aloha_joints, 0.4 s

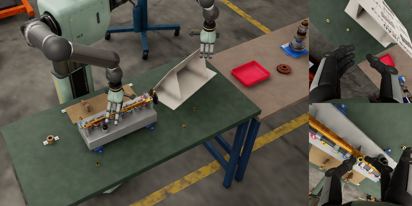R joints 114 17 -129 120 -51 5 -112, 424 -78 166, 0 2 -100, 49 -87 -2, 19, tips 0 -19 145, 23 101 131, 0 17 147, -23 101 130. L joints 128 51 -131 89 -80 23 69, 559 414 317, 1 -1 -100, -60 80 -1, 28, tips 0 24 145, 23 -22 146, 0 -22 146, -23 -23 147. Torso joints 856. Base. Camera 1395 -801 1438, -49 49 -72, 71 70 0
[2.234, 0.885, -2.285, 1.550, -1.393, 0.398, 1.206, 0.22, 0.000, 0.024, 0.145, 0.023, -0.022, 0.146, 0.000, -0.022, 0.146, -0.023, -0.023, 0.147, 1.995, 0.301, -2.250, 2.097, -0.888, 0.094, -1.958, 0.15, 0.000, -0.019, 0.145, 0.023, 0.101, 0.131, 0.000, 0.017, 0.147, -0.023, 0.101, 0.130, 0.856, 0.000, 0.000, 0.000]

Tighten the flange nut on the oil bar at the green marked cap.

[2.234, 0.885, -2.284, 1.550, -1.393, 0.398, 1.207, 0.23, 0.000, 0.024, 0.144, 0.023, -0.022, 0.146, 0.000, -0.023, 0.146, -0.023, -0.023, 0.147, 2.033, 0.273, -2.300, 2.102, -0.825, 0.107, -2.574, 0.15, 0.000, -0.019, 0.144, 0.023, 0.103, 0.129, 0.000, 0.017, 0.147, -0.023, 0.103, 0.129, 0.856, 0.000, 0.000, 0.000]
